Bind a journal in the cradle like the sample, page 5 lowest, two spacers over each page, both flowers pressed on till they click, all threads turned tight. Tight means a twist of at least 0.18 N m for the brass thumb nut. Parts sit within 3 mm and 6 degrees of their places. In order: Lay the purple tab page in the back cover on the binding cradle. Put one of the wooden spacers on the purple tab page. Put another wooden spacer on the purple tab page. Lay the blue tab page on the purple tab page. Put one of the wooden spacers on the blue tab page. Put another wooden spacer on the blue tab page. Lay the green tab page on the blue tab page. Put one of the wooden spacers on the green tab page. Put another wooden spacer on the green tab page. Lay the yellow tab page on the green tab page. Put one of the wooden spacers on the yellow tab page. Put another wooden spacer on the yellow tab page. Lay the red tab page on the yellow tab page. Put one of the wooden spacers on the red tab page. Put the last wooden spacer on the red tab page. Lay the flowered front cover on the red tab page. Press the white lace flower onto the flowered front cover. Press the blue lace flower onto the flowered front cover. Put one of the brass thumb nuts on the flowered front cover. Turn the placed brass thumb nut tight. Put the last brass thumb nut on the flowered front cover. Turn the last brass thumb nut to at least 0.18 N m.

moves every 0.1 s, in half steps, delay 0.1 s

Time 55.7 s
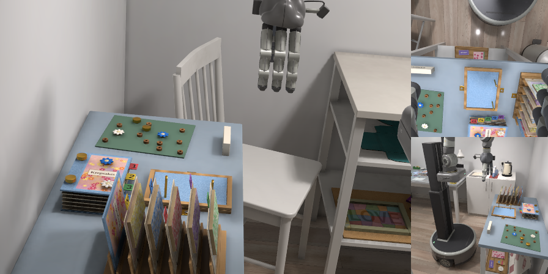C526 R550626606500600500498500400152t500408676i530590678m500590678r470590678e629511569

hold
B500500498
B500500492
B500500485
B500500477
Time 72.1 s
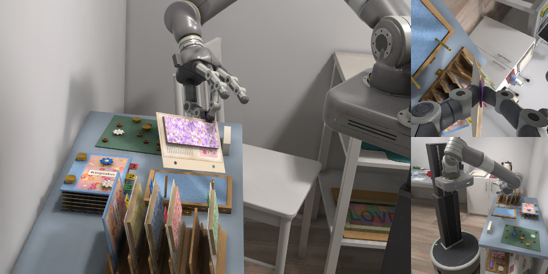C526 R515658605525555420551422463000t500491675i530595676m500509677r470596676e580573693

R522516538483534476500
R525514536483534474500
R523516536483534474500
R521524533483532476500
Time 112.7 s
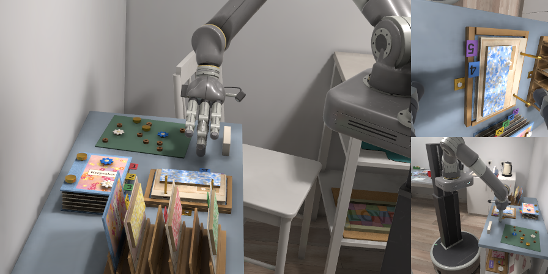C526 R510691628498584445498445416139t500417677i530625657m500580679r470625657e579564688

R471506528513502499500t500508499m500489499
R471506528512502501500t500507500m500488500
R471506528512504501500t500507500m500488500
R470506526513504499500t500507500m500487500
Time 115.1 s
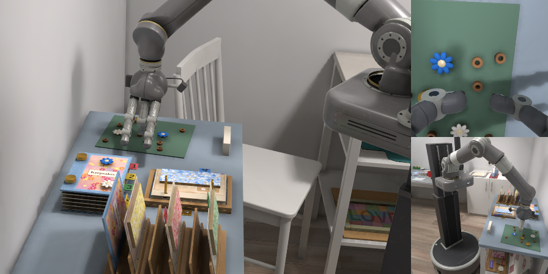C526 R474700663500600493485493401024t500473658i530623658m500521659r470623658e550568664

R500498500t500501500i500502499m500502501r500502498
R500502500t500501500i500501500
R498518500
R498534500
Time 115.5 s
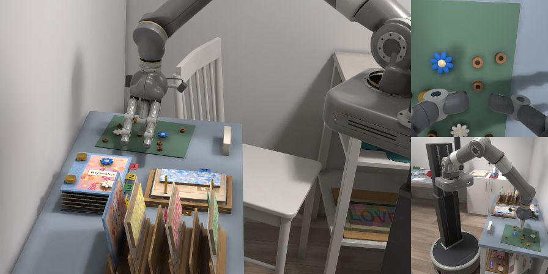C526 R474701663499600493485493401023t500475658i530625657m500521660r470624657e550567664

R498540500m500501500
R498536498
R500520498
R500506500
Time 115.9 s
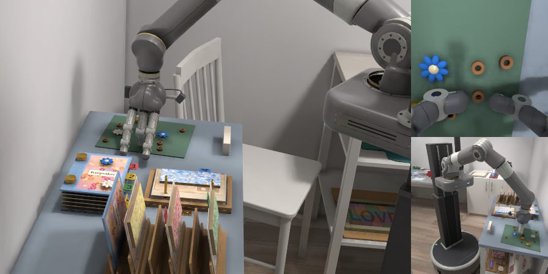C526 R473709662500600493485493401024t500475658i530625657m500522660r470624657e547574664

hold
Rt500504500m500496500
Rt500505500m500495500
hold
Rt500504500m500495500
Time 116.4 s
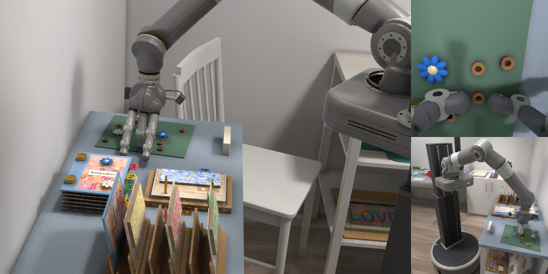C526 R473709662499600493485493401017t500478658i530625657m500519660r470624657e547574664

Rt500503500m500495500
Rt500503500m500495500
Rt500503500m500495500
Rt500500499m500499499r500500501
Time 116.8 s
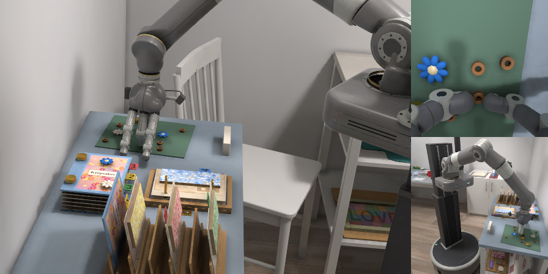C526 R473709662499600493485493401010t500481658i530625657m500515660r470624657e547574664

Rt500502498i500497503m500496497r500497503
Ri500493506r500493506
Rt500503499i500491507m500495498r500491508
Ri500492506r500493506
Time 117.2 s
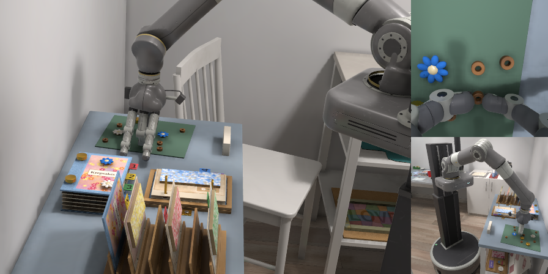C526 R473709662499600493485493401008t500482657i530620661m500513659r470617663e547574664

Ri500492506r500496503
Ri500492505
Ri500492505
R502500500i500493504r500498501
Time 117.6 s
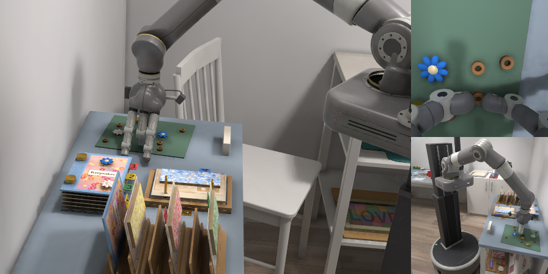C526 R473709662499600493485493401008t500482658i530612667m500513659r470612667e547573664

R502488500i500493504
R501472496500498500500i500493504r500498501
R504450482500492500500t500503498r500496502
R511438461500482500500r500495503
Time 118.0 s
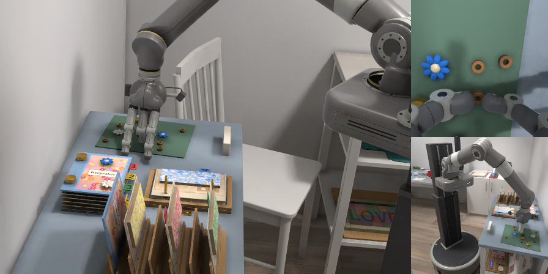C526 R474705662499600493487493401008t500482658i530602673m500513660r470609669e549569664

R518450426498468500500
R527468397497454497500r500495503
R528478383497448497500
R530480382497446497500
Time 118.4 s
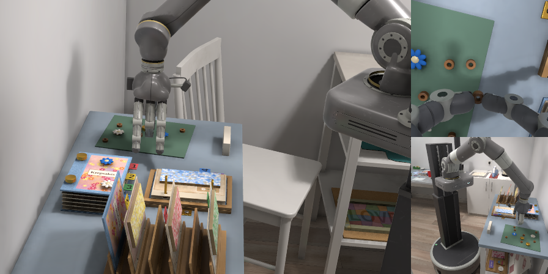C526 R478694644502600492515492402008t500482658i530600674m500513660r470604672e550559658

R532478380497446497500
R531478380497448497500
R530478382497446497500
R530480384497448497500
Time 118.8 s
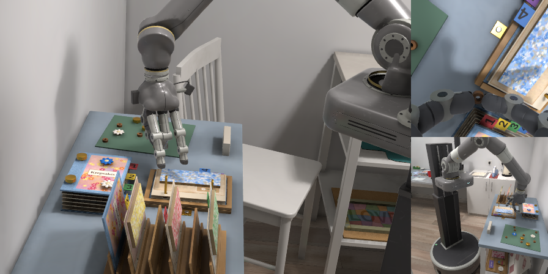C526 R485690617507599492554489416008t500482658i530600674m500513660r470602673e549555649

R528480390496452499500
R526482401496456499500
R520486427497466497500
R513492452497478497500
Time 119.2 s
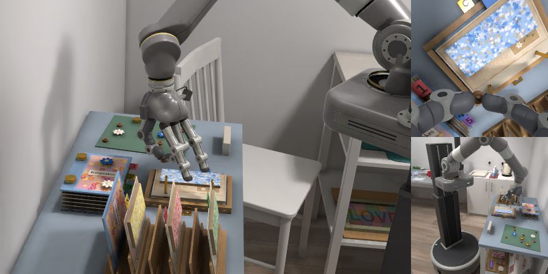C526 R492686593511599493580487442008t500482658i530600674m500513660r470602673e546553641

R505496477498490500500
hold
hold
hold
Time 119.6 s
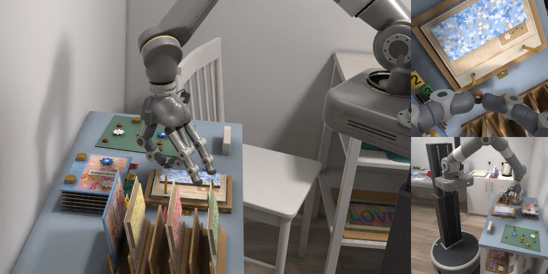C526 R493685589512599493584486447008t500482658i530600674m500513660r470602673e546553639

R500514502
R500528502
R498530502
R498524500
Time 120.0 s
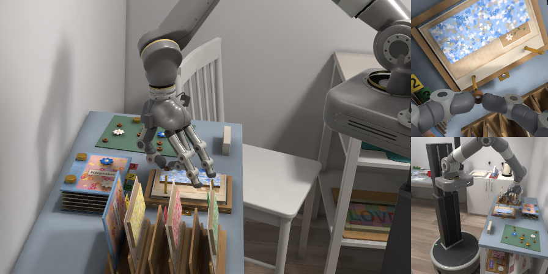C526 R493689589512599493584486447008t500482658i530600674m500513660r470602673e544556639

R502522500
R502522500
R500532500
R500540500
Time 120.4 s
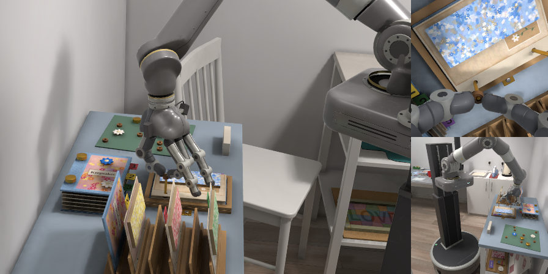C526 R493694589512599493584486447008t500482658i530600674m500513660r470602673e541560639

R500540500
R500534500t500503499m500497499r500499500
R500518500t500501500m500499500
R500506500t500499500m500501500r500501500
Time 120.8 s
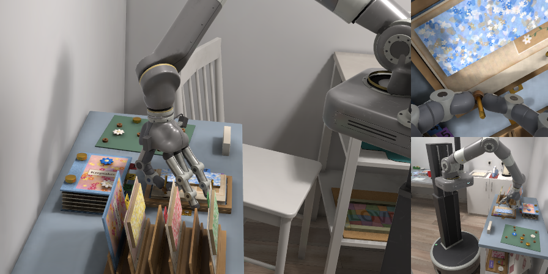C526 R492702589512599493584486447008t500482658i530600674m500513660r470602673e539564638

Rt500497500m500502500r500501500
Rt500496500m500504500
Rt500494500i500508495m500508500r500507496
Rt500496500i500516490r500513491
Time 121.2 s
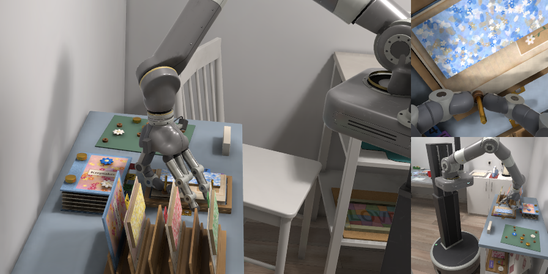C526 R492703589512599493584486447013t500479658i530600674m500516660r470603673e539564638

Ri500516490r500513491
Ri500514490r500512491
Ri500510492r500511491
Ri500507494
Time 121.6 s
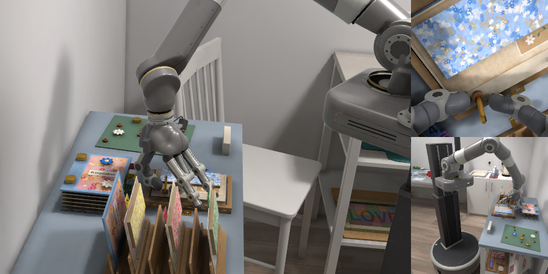C526 R492703589512599493584486447022t500476658i530618662m500521660r470617663e539564638

Ri500505496r500505495
Rr500503498
hold
hold
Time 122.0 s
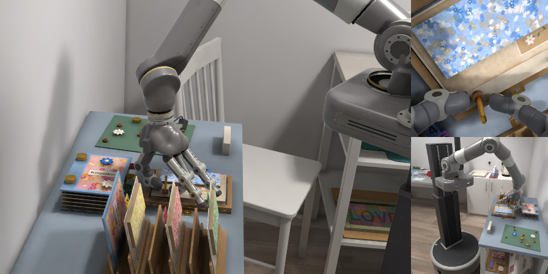C526 R492703589512599493584486447022t500476658i530625657m500522660r470625657e539564638

R500480500t500499500m500501500
R500456502
R501430506
R500418520
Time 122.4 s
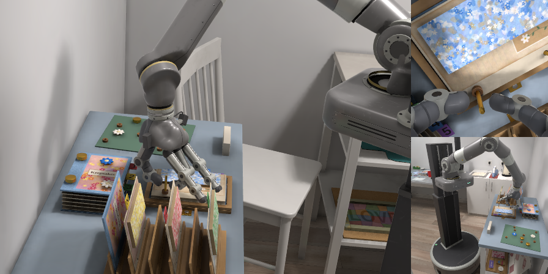C526 R492696589512599493584486447024t500475658i530625657m500522660r470625657e542558639

R494448554500500500500
R488490590502500500500
R485516605502500502500
R485524605502500502500
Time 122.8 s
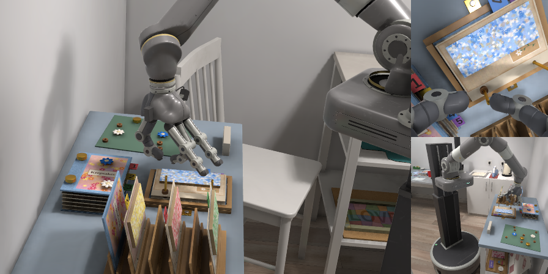C526 R490687604510599493584488447024t500475658i530625657m500522660r470625657e548554648

R489526606502500502500
R487528606502500502500
R487528606503500503500
R487528604503500503500
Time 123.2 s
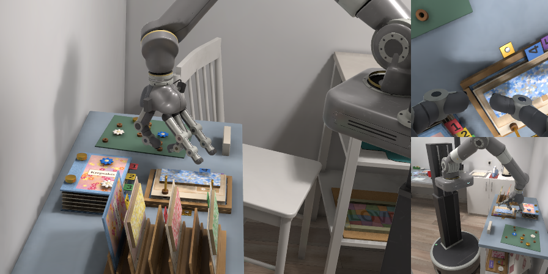C526 R487694627509599494584490447024t500475658i530625657m500522660r470625657e551559658

R486524599503500505500
R488524594
R492518572e509524533
R494512546e507516522
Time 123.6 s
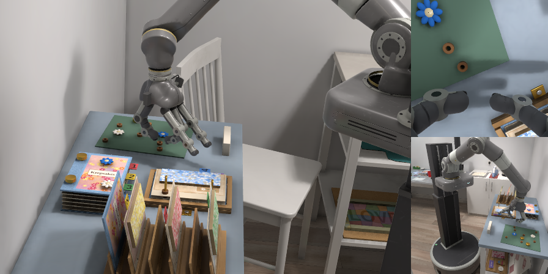C526 R485699647507600496584492447024t500475658i530625657m500522660r470625657e552564664

R497504522502500502500e502506509
Re502498500
R500500500
hold
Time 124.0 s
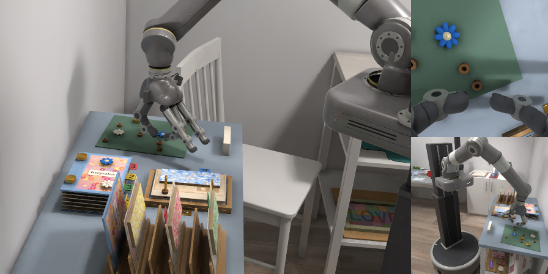C526 R484700653506600496585493447024t500475658i530625657m500522660r470625657e553566667

R500502500
R500516498
R500534498
R498542500
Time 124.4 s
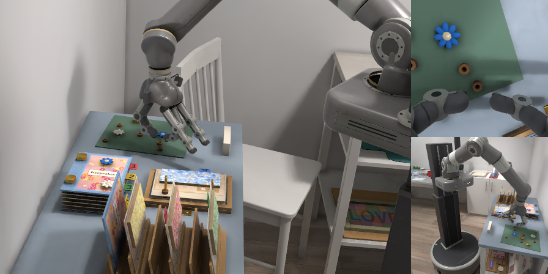C526 R484703653506600496585493447024t500475658i530625657m500522660r470625657e552568667

R498536500
R500520498
hold
hold
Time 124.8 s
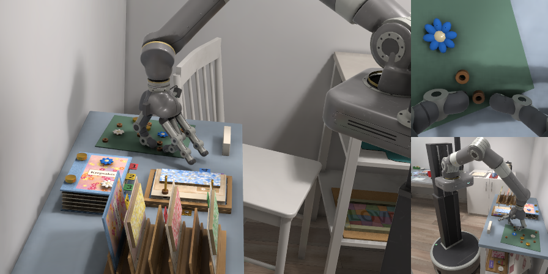C526 R484709653506600496584493447024t500475658i530625657m500522660r470625657e550572668

Rt500504500m500496500
Rt500505500m500495500
Rm500495500
Rt500504500m500495500
Rm500495500
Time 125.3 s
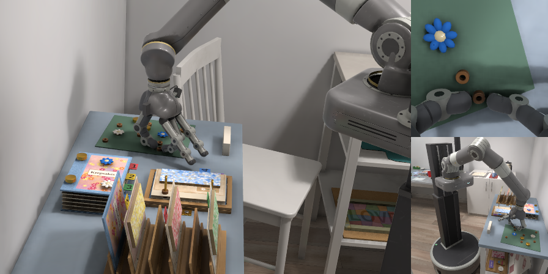C526 R484709653506600496585493447015t500479658i530625657m500518660r470625657e550572668

Rt500503500m500495500
Rt500503500m500495500
Rt500500499m500499499
Rt500501498i500498502m500496497r500497502
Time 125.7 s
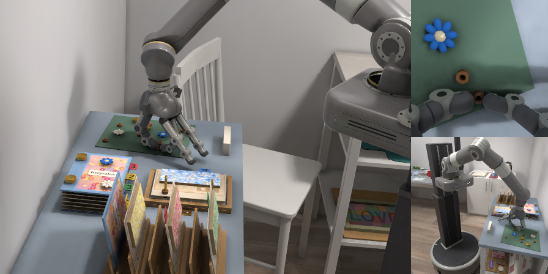C526 R484709653506600496585493447010t500481658i530625657m500514661r470625657e550571668

Ri500493506r500493506
Rt500503499i500492507m500495498r500493506
Ri500491507m500496499r500492506
Ri500493506r500492506
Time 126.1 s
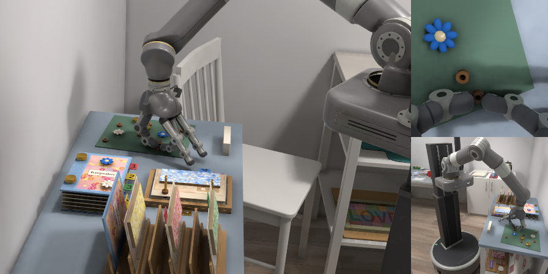C526 R484709653506600496585493447008t500481657i530618663m500513659r470619662e550571668

Ri500494504r500492506
Ri500494504r500492505
R502500500i500495503r500493505
R502490498i500494504
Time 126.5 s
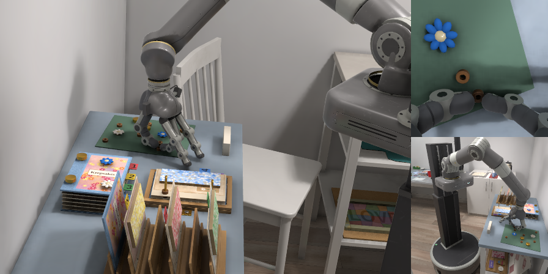C526 R484709653506600496585493447008t500482657i530611668m500513660r470610668e550571668

R504476493i500495503r500495503
R517468467502494500500t500503499i500495503m500495498r500499500
R534466440502488502500
R545464418502484502500i500498501r500499500
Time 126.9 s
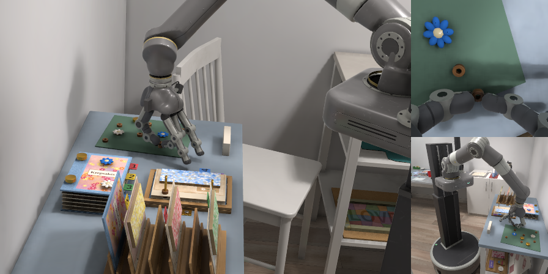C526 R487704648505600497586494450008t500482658i530604672m500513660r470604672e552564665

R553460407502482502500i500498501r500496502
R556458402500482502500
R557458400500480502500
R556460402500480500500i500498501r500498501
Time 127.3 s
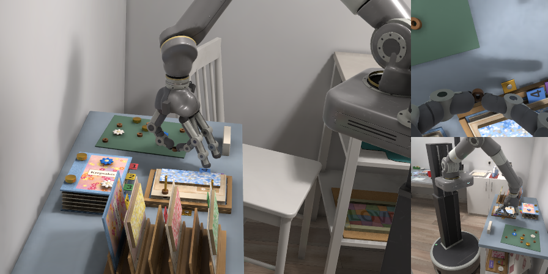C526 R499695627503600498592497462008t500482658i530603673m500513660r470601673e556550655

R555460399500482500500e513456458
R554458401500482502500e516458456
R556458402500480502500e517458452
R554464403500480502500e515464450
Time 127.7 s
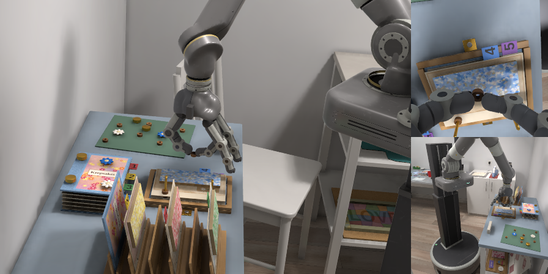C526 R511685605501600499597499476008t500482658i530601674m500513660r470600674e560539644

R548474412500482500500e510474453
R533502442500490500500e493496468
R516526473500496500500
R503524495
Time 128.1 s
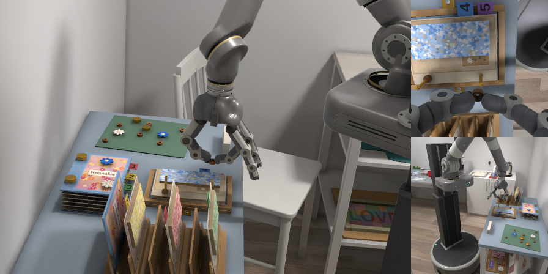C526 R520683589500600501599500487008t500482658i530601674m500513660r470600674e559537636

R500508500
hold
hold
R498514498
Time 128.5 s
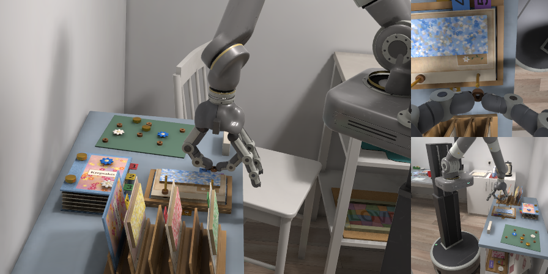C526 R520685588500600500599500487008t500482658i530601674m500513660r470600674e558538636

R497528495
R498530498
R500524500
R502520500
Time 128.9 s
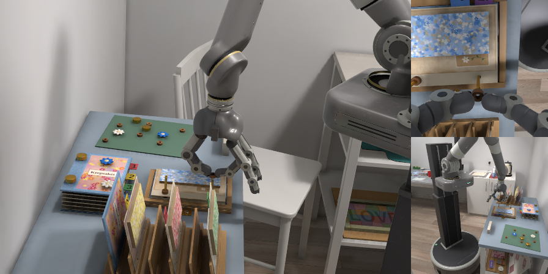C526 R520690588500600500599500487008t500482658i530601674m500513660r470600674e555540635

R500522500
R498532500
R500540500
R500540500
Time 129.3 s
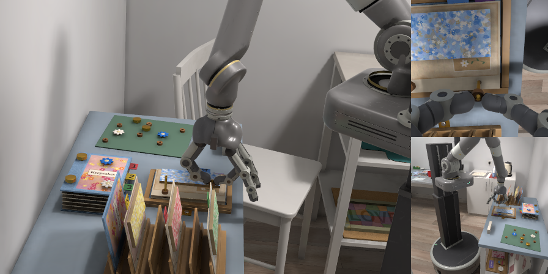C526 R520697588500600500599500487008t500482658i530601674m500513660r470600674e549546632

R500534500i500499500m500497499
R500518500t500501500m500499500
Rt500499500i500501500m500501500
R502500500t500497500i500501500m500502500
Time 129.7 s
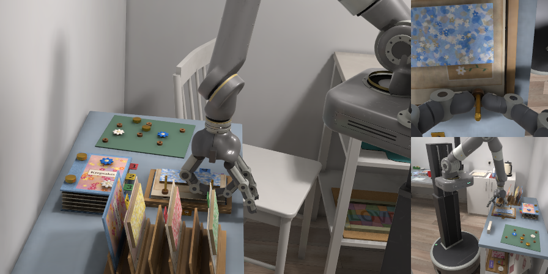C526 R520703588500600500599500487008t500482658i530600674m500513661r470600674e547548631

Rt500496500m500504500
Rt500494500i500509494m500508500r500510494
Rt500496500i500515491r500516490
Ri500516489r500516490
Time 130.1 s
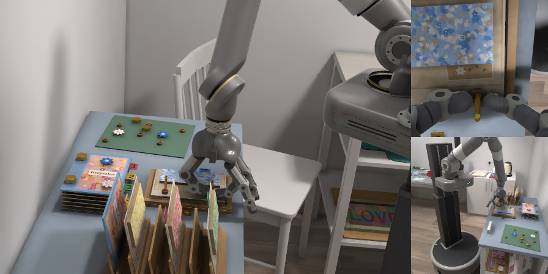C526 R520703588500600500599500487017t500477658i530605671m500518660r470604671e547548631

Ri500514489r500514490
Ri500510492r500510492
Rr500507494
Ri500504497
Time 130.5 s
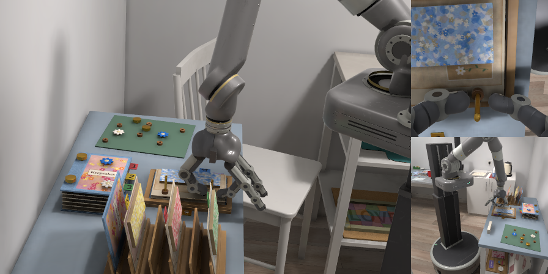C526 R520703588500600500599500487022t500476658i530623659m500521660r470621660e547548631

Rr500502498
hold
Rr500501499
R500496500
R500480500
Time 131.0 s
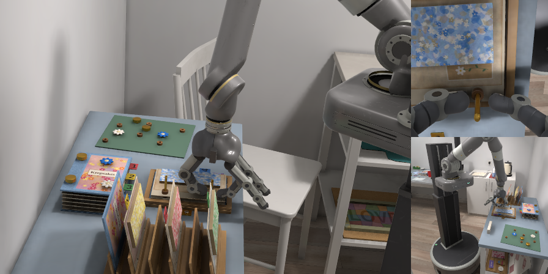C526 R520703588500600500599500487022t500476658i530625657m500521660r470624657e547548631

R500462498
R501444496499498496500
R500434492500496492500
R497450487500496490500
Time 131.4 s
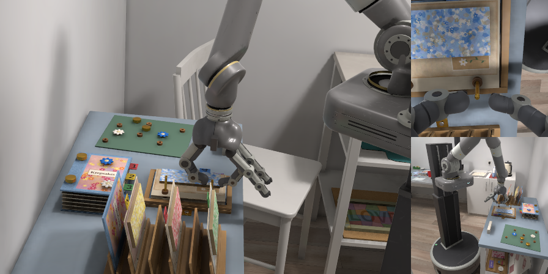C526 R520693587502600500599498488022t500476658i530625657m500521660r470624657e551544633

R498474483499496487500
R499490487
R500498498501500496500
hold
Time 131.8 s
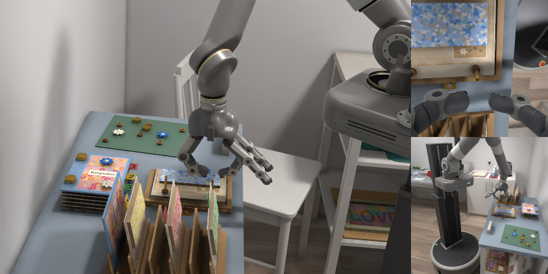C526 R520687585508600500599492490022t500476658i530625657m500521660r470624657e553543636

hold
Rm500501500
R500500500t500493508m500508507
Rt500474518m500529517
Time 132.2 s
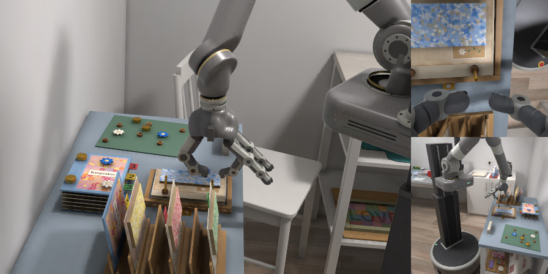C526 R520687585509600500599491490023t500476658i530625657m500522661r470624657e552543636

Rt500448520m500547519
Rt500445512m500554511
Rt500454502
Rm500525497
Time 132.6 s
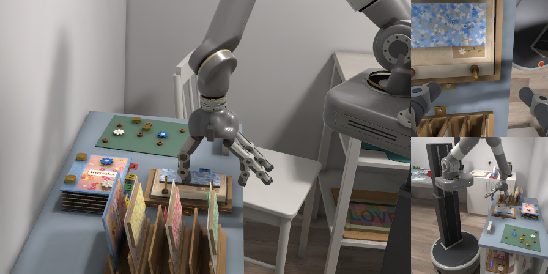C526 R520687584509600500599491490135t500420679i530625657m500579680r470624657e552543636

Rt500487497
hold
R500496500t500503499m500496500
R500482500t500511499m500488500
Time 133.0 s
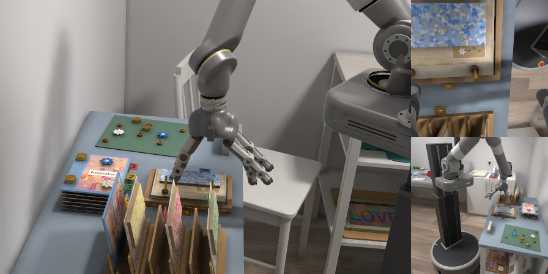C526 R520687584509600500599491490152t500409677i530625657m500589678r470624657e553543636

R500466500m500488500
R500456498t500510499m500490499
R500454492t500508499m500489499
R498456483498500498500t500508500m500489500
